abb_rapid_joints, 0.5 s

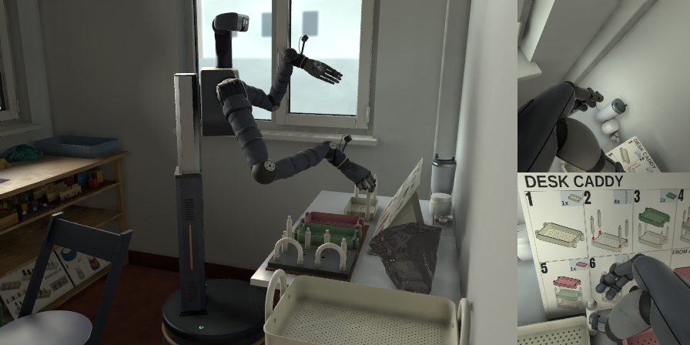R joints 18 35 -29 103 2 -70 101, 599 -272 155, 44 31 -84, 59 -81 1, 26, tips 15 27 124, 23 68 125, 4 67 123, -10 40 66, -21 39 59. L joints 63 39 -25 125 54 -87 121, 540 116 583, 38 -86 -33, -84 -47 25, 96, tips 15 12 123, 21 -106 124, 4 -106 125, -13 -107 122, -28 -104 102. Torso joints 765. Base. Camera -30 -2039 690, 11 96 -25, 99 -11 0
T_ROB_R: MoveAbsJ [18.1,35.0,-29.0,103.0,1.9,-69.6,100.5], vmax, fine, tool0;
T_ROB_R: g_MoveTo 26.3;
T_ROB_R: Set_thumb [14.7,26.5,124.4];
T_ROB_R: Set_index [22.7,68.4,124.9];
T_ROB_R: Set_middle [3.7,67.2,123.1];
T_ROB_R: Set_ring [-9.7,40.4,66.5];
T_ROB_R: Set_little [-21.2,39.3,59.3];
T_ROB_L: MoveAbsJ [62.9,39.3,-25.2,125.3,53.9,-87.0,120.9], vmax, fine, tool0;
T_ROB_L: g_MoveTo 96.0;
T_ROB_L: Set_thumb [15.0,12.0,123.1];
T_ROB_L: Set_index [21.1,-105.6,124.2];
T_ROB_L: Set_middle [4.0,-106.2,125.3];
T_ROB_L: Set_ring [-12.6,-106.9,121.5];
T_ROB_L: Set_little [-28.2,-104.4,102.2];
Set_torso [764.9];
Set_base [0.0,0.0,0.0];

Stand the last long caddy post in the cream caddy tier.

T_ROB_R: MoveAbsJ [-1.2,50.7,-16.4,122.3,7.0,-71.0,106.6], vmax, fine, tool0;
T_ROB_R: g_MoveTo 30.2;
T_ROB_R: Set_thumb [14.7,23.8,124.3];
T_ROB_R: Set_index [23.5,68.5,125.1];
T_ROB_R: Set_middle [6.3,69.8,125.5];
T_ROB_R: Set_ring [-9.8,40.5,66.5];
T_ROB_R: Set_little [-21.0,39.3,59.4];
T_ROB_L: MoveAbsJ [62.9,39.3,-25.1,125.2,54.0,-87.0,120.9], vmax, fine, tool0;
